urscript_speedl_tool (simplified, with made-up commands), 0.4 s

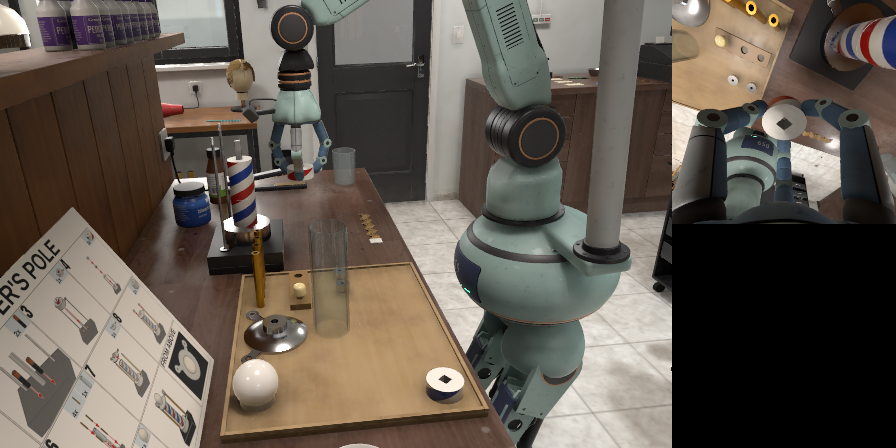R -77 282 953, 1 100 -1, 0 1 100, 44, tips 0 -30 146, 26 15 146, -26 15 146. Base. Camera 494, -1 39 92, 100 3 0

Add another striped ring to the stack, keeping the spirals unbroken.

speedl(in_tool([0.169, 0.096, -0.145, -0.02, 0.00, -0.52]), a=5)
rq_move(203)
set_thumb([0.000, 0.000, 0.000])
set_index([0.000, 0.000, 0.000])
set_middle([0.000, 0.000, 0.000])
set_base([0.000, 0.000, 0.000])
